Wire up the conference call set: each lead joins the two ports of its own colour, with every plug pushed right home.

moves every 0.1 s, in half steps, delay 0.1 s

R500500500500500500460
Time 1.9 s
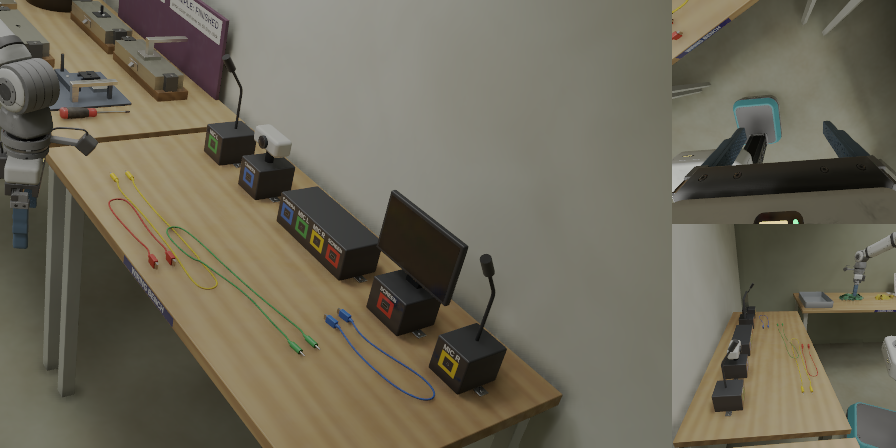C530 R413683527499600501519501402110e340591574

R497504518500494500460
R495512547501484498460
R491520580501472496460
R489526605501462496460
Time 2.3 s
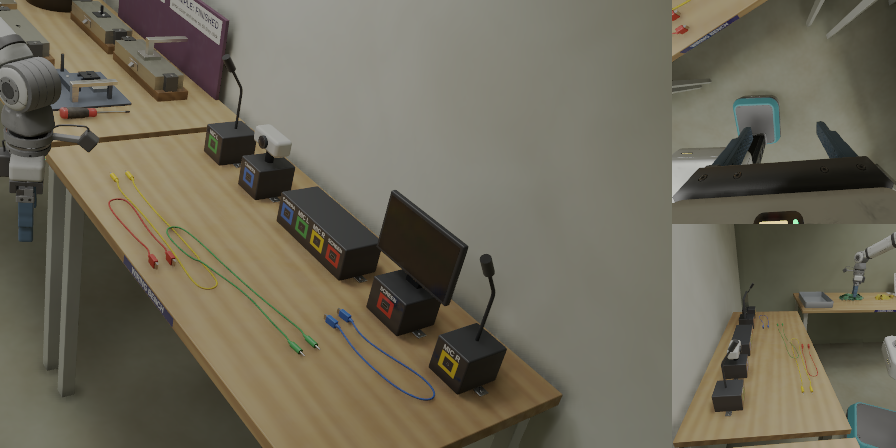C530 R413685534500600501527501404087e338591575

R486528617501458496460
R485530620501458496460
R487530621503456497460
R486530623503456497462
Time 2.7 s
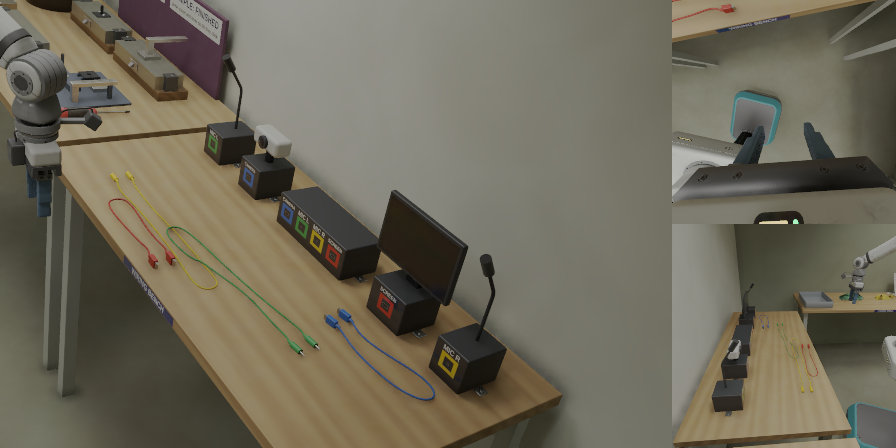C530 R410691558502600502554500416051e330589582

R486530623503456497500
R486530623503456497500
R486530623505458498500
R486530623505458498500
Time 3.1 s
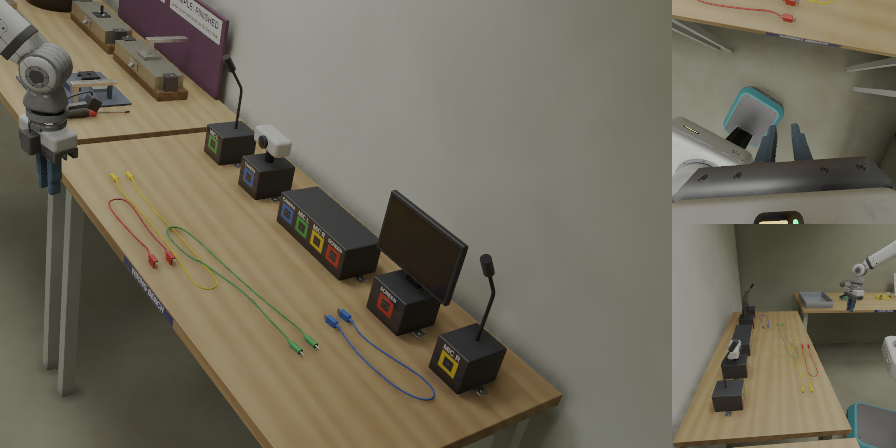C530 R407697584504600504578500438018e326589585

R486530623505456498500
R486530623505456498500
R486530623506456500500
R485530625506456500500
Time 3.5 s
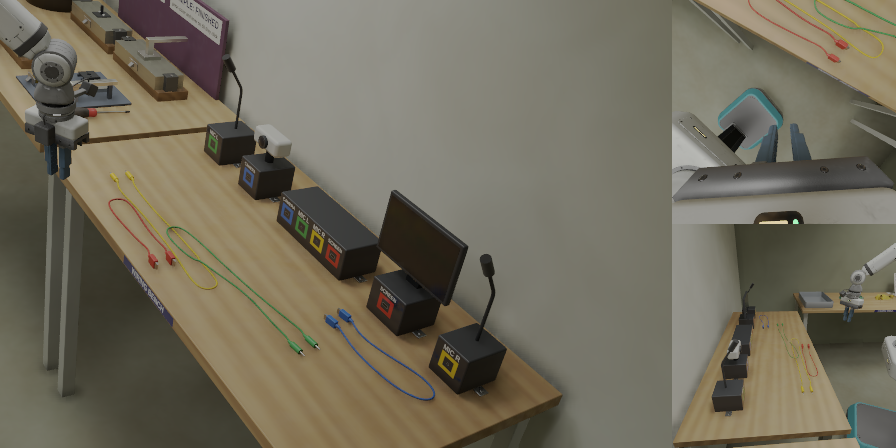C530 R404704609503600507594500465018e328589587

R487530625507456498500
R485530625505456498500
R485530625506458500500
R485530625506458500500
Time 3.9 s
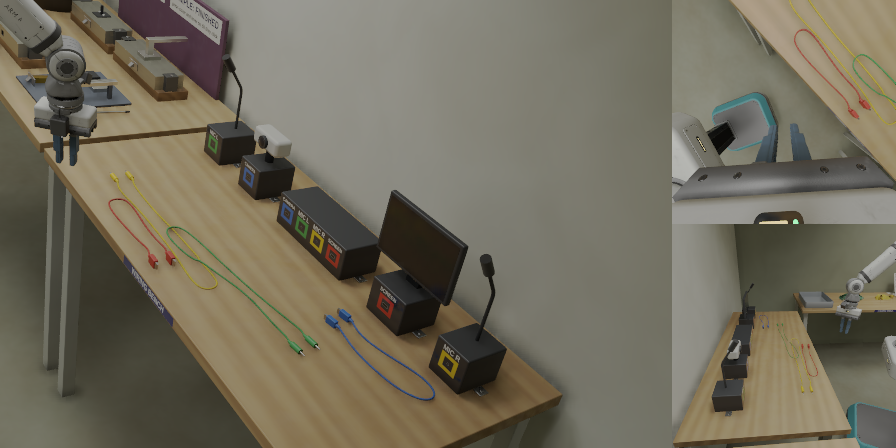C530 R401710635501599511600500496018e337590594

R486530623506456500500
R486530623506456502500
R485530625506456502500
R485530625506456502500
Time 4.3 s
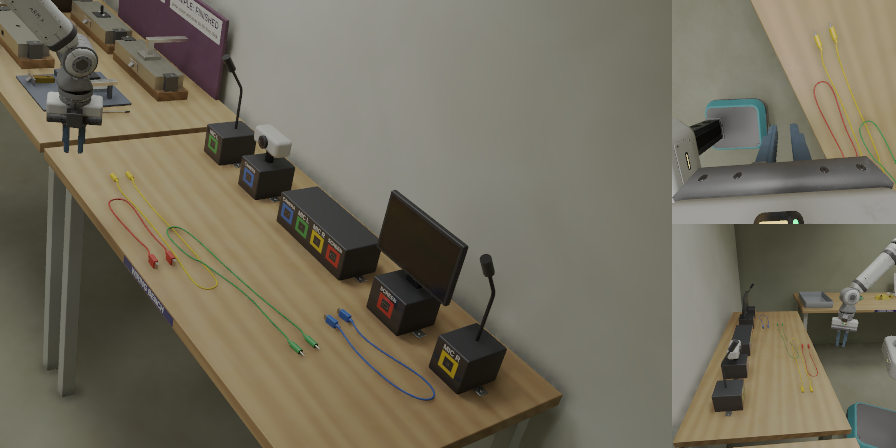C530 R398717661496599514596500527018e346594607

R485530625506456502500
R485530625504458501500
R485530620504458501500
R484528616506460502500
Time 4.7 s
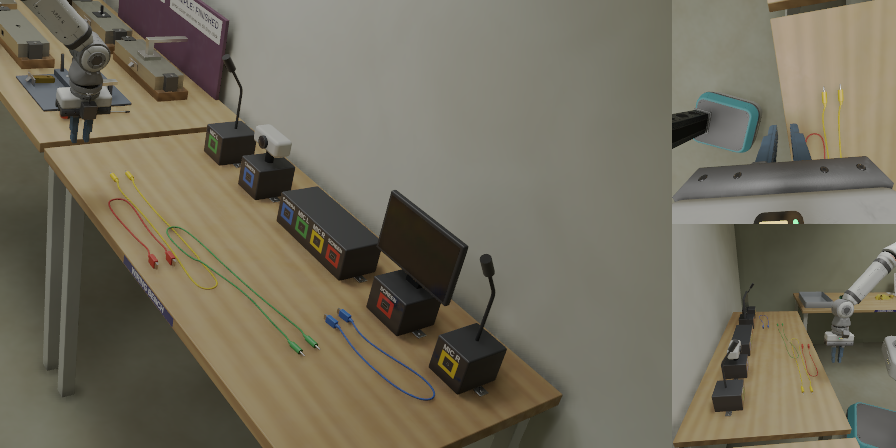C530 R395723687490599514583501556018e354602623

R488524596506466502500
R493518570504476501500
R498510540502486501500
R498502516
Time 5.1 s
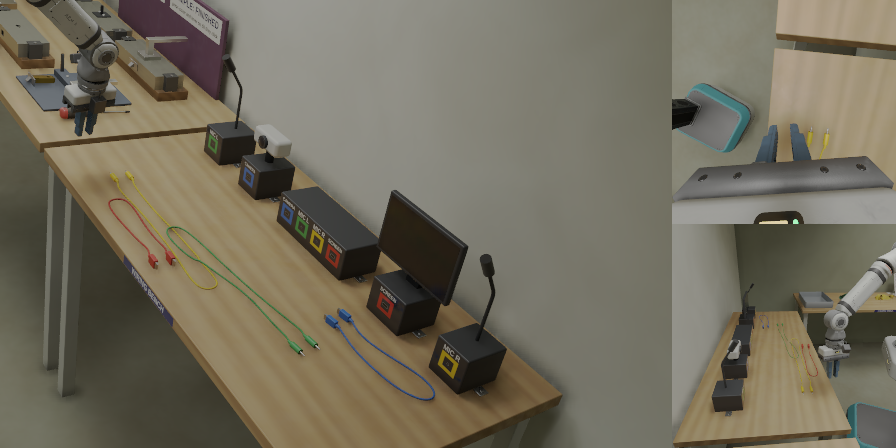C530 R392728705486598513569500573018e357611637

hold
hold
hold
B502500497
B507500489
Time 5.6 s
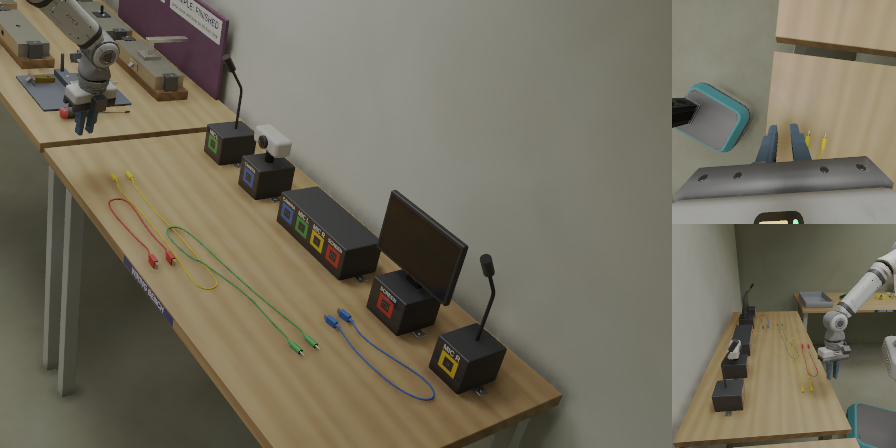C530 R392728706486598513568500574018e358612638

B514500477
R504502500 B520499462
R505502498 B526499447
B533498434
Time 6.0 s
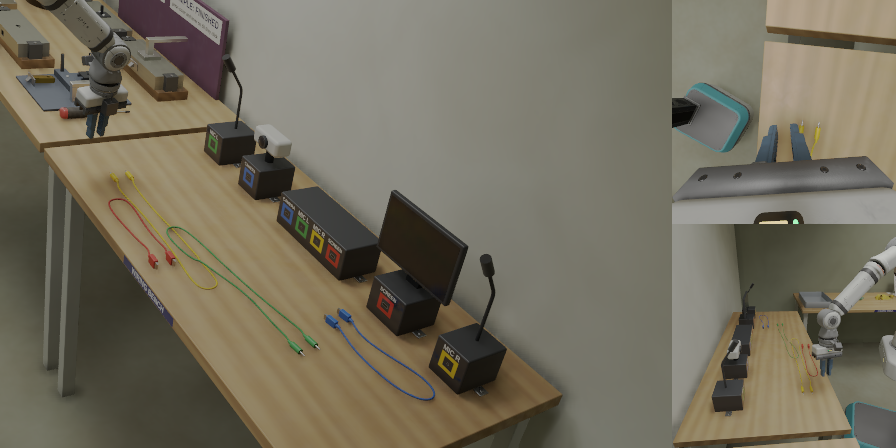C530 R402728703486598514570500571018e365612637

R503500497 B538497423
B543496412
R502500501 B546494403
B548492398
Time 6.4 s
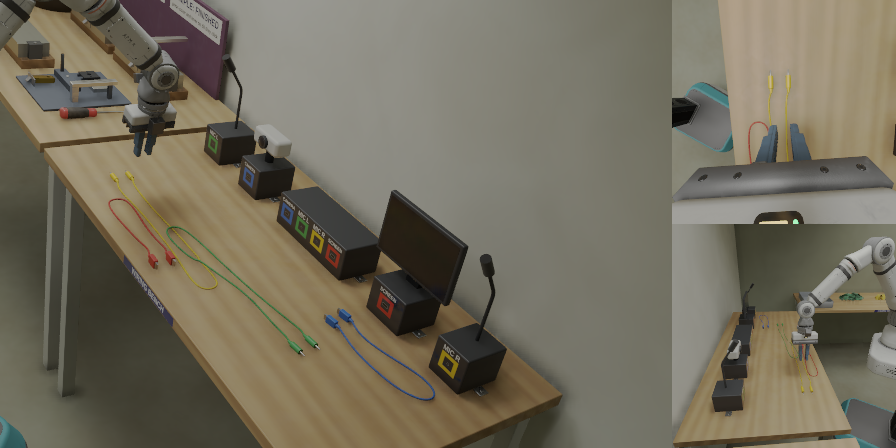C530 R435728689489598516580500559018e388612629

R503500497 B548491394
B549488396
B550485404
B548484410
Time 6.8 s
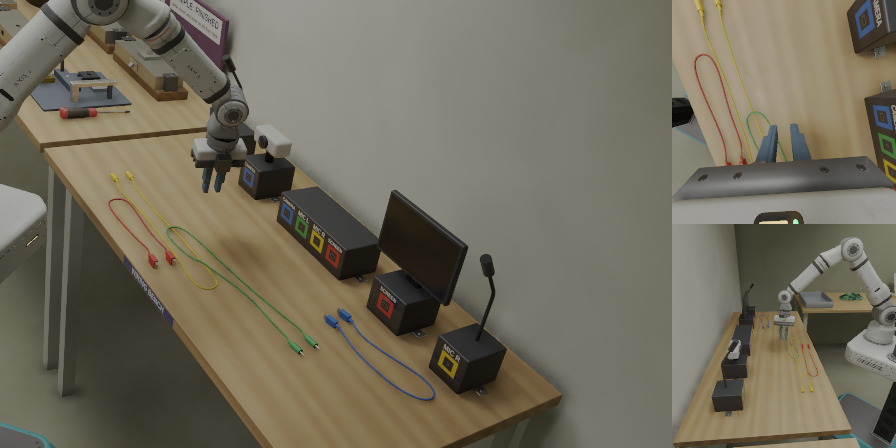C530 R480728658493598518593500537018e419612612

B545481418
R497500501 B542478430
B536476437
B531474449
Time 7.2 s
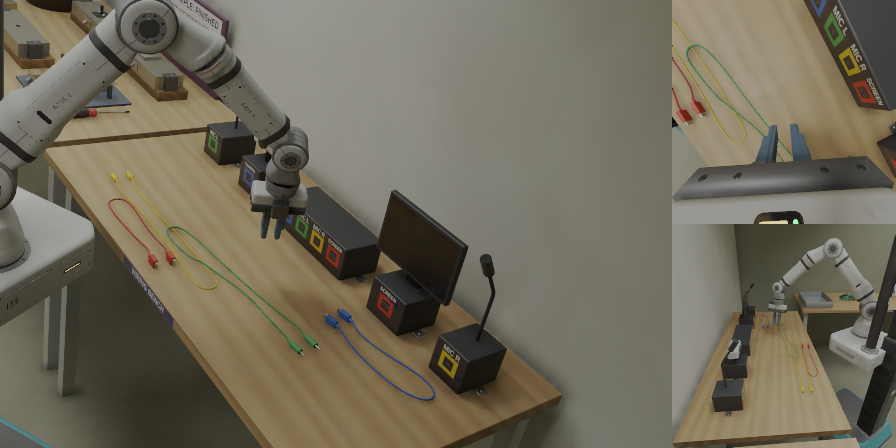C530 R514728619497598520599500514018e445612589

B524472462
B518470476
R499500504 B511468488
B504467501
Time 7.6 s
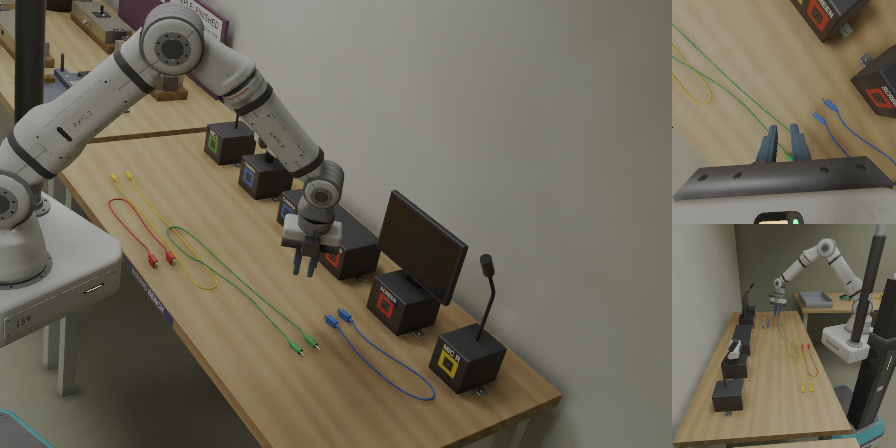C530 R531728592500598520600500499018e457612573

R499498504
hold
R497498501
hold
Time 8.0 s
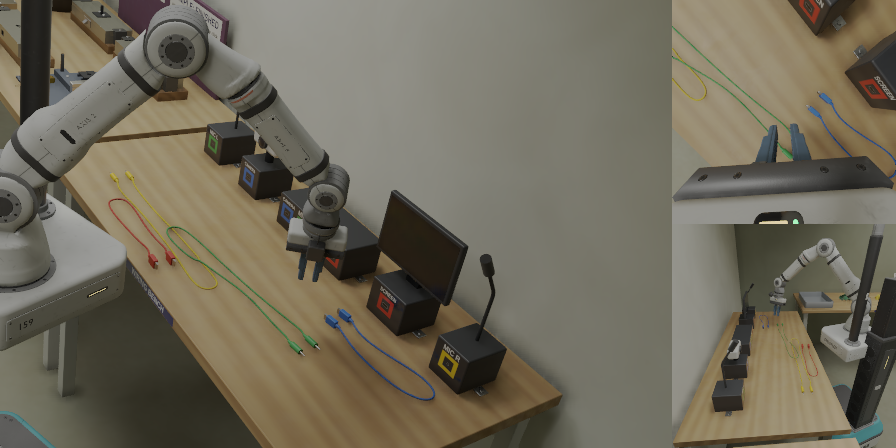C530 R532728591500598520600500499018e459612571

hold
hold
hold
hold
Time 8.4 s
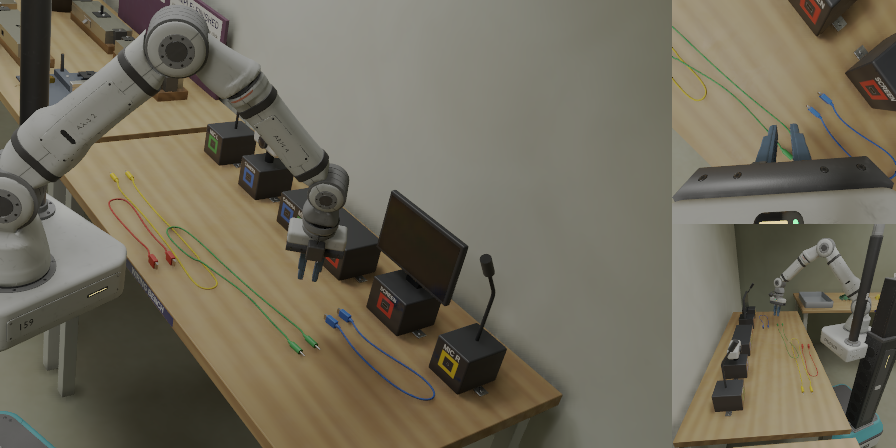C530 R532728591500598520600500499018e459612572

R517502511502486501500 B500500500
R537504522504468500500
R560510533506452502500
R568508536507444503500
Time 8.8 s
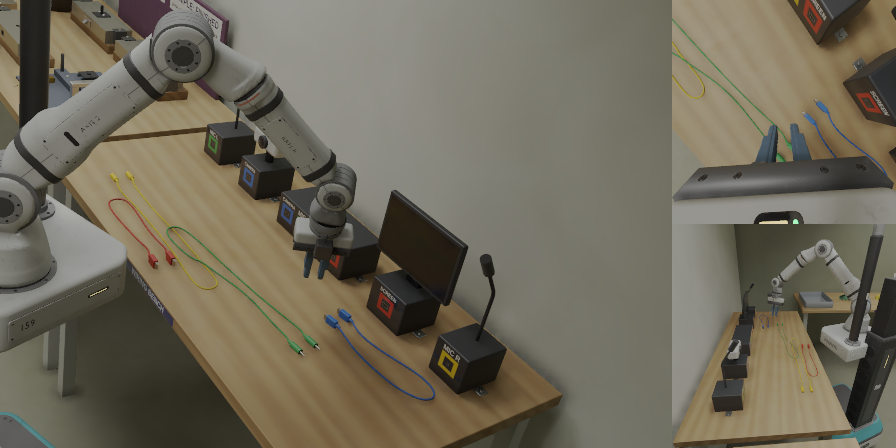C530 R536728594498598521599500511018e463615572

R571508537507440503500
R573510534507442503500
R558508528507454503500
R543504522506466502500
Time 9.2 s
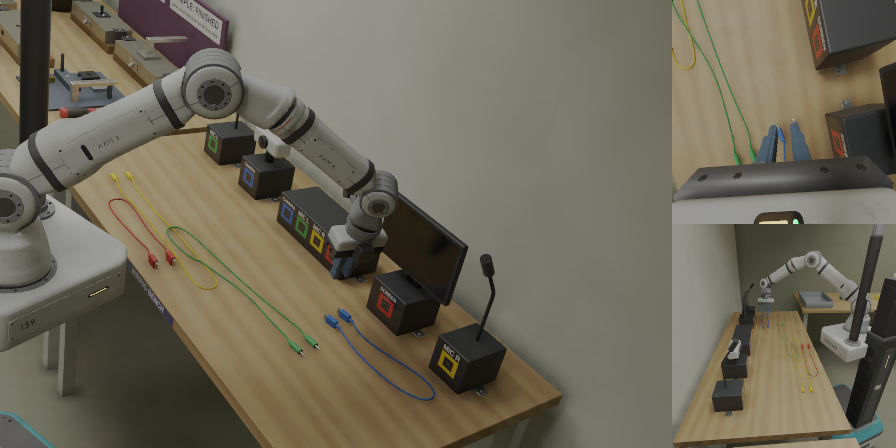C530 R551730602486596523586501550018e476631576

R526502516502478501500
R515502512500486500500
hold
hold
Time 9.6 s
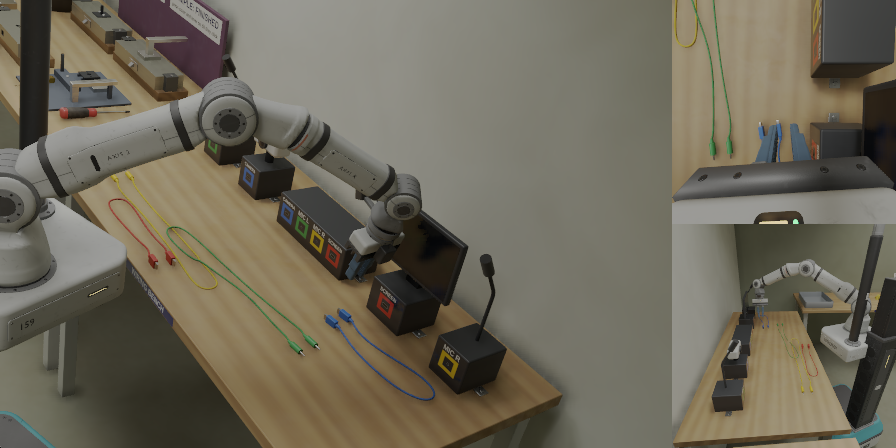C530 R557731605480596522575501566018e482641579

hold
hold
hold
R500470500
R500442500
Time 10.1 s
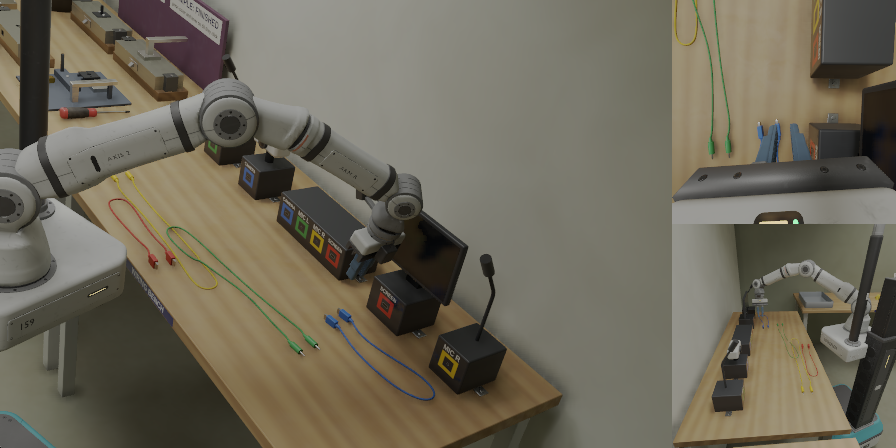C530 R557731605480596522575500566018e482641579

R500428500
R497436501
R499454502502500501500
R500472500
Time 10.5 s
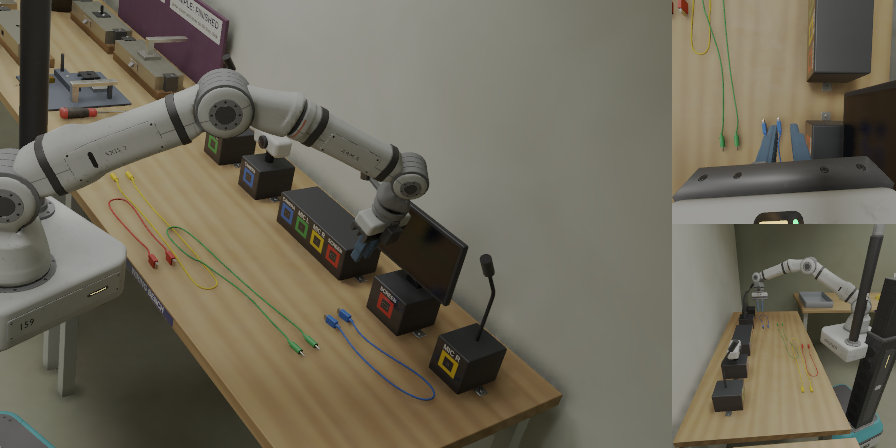C530 R557718605480596522575500566018e480637578

hold
R500496500
hold
hold
hold
